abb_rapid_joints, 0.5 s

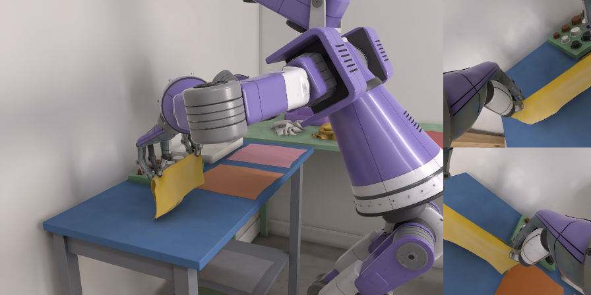R joints 90 7 -73 113 29 -109 77, 442 98 137, 0 0 -100, 99 11 0, 1, tips 16 38 123, 21 53 126, 4 55 125, -12 49 122. L joints 86 85 -67 136 50 -65 60, 428 286 135, 0 0 -100, -100 -2 0, 0, tips 15 -43 123, 22 -54 126, 4 -57 124, -12 -51 122. Torso joints 410. Base. Camera -226 1071 484, 49 -83 -27, -86 -50 -2
T_ROB_R: MoveAbsJ [89.8,6.6,-72.7,113.2,28.5,-108.5,77.2], vmax, fine, tool0;
T_ROB_R: g_MoveTo 0.6;
T_ROB_R: Set_thumb [16.2,38.4,123.4];
T_ROB_R: Set_index [21.3,53.2,125.6];
T_ROB_R: Set_middle [4.3,55.0,124.7];
T_ROB_R: Set_ring [-12.3,48.8,122.0];
T_ROB_L: MoveAbsJ [86.0,85.4,-66.8,136.4,50.3,-64.8,60.5], vmax, fine, tool0;
T_ROB_L: g_MoveTo 0.0;
T_ROB_L: Set_thumb [15.0,-42.6,122.8];
T_ROB_L: Set_index [22.3,-54.1,125.9];
T_ROB_L: Set_middle [4.5,-57.0,123.8];
T_ROB_L: Set_ring [-12.2,-50.8,121.5];
Set_torso [410.3];
Set_base [0.0,0.0,0.0];

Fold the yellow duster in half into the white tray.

T_ROB_R: MoveAbsJ [96.6,13.6,-74.5,116.2,36.7,-104.8,79.7], vmax, fine, tool0;
T_ROB_R: g_MoveTo 0.0;
T_ROB_R: Set_thumb [16.0,49.5,119.2];
T_ROB_R: Set_index [20.7,45.1,122.2];
T_ROB_R: Set_middle [3.8,52.1,123.7];
T_ROB_R: Set_ring [-12.3,49.6,122.0];
T_ROB_L: MoveAbsJ [89.2,77.7,-64.9,136.3,51.4,-73.6,62.7], vmax, fine, tool0;
T_ROB_L: Set_thumb [16.3,-52.1,119.0];
T_ROB_L: Set_index [20.7,-43.6,121.8];
T_ROB_L: Set_middle [4.4,-56.9,123.8];
T_ROB_L: Set_ring [-12.2,-51.4,121.5];
Set_torso [411.4];
Set_base [-0.1,0.0,0.0];
